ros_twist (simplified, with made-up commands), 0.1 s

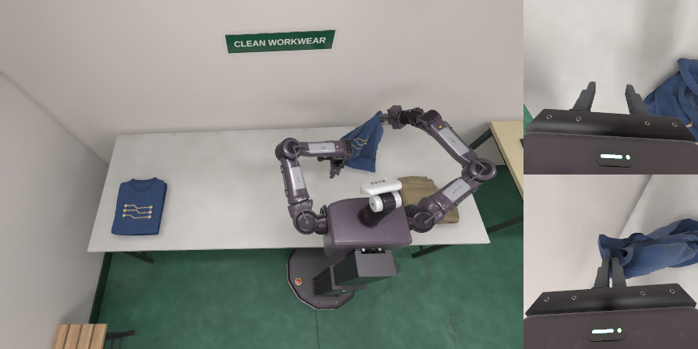R 664 -245 348, 58 41 -71, -58 -41 -71, 4. L 431 18 182, 0 0 -100, 99 -17 0, 51. Base. Camera -240 359 1554, 44 3 -90, -2 -100 -4

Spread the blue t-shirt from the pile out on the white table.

right_twist: {linear: {x: 0.000, y: 0.000, z: 0.000}, angular: {x: 0.00, y: 0.00, z: 0.00}}
right_gripper: {position: 0.000}
left_twist: {linear: {x: 0.000, y: 0.000, z: 0.000}, angular: {x: 0.00, y: 0.00, z: 0.00}}
left_gripper: {position: 0.051}
cmd_vel: {linear: {x: 0.000, y: 0.000}, angular: {z: 0.00}}
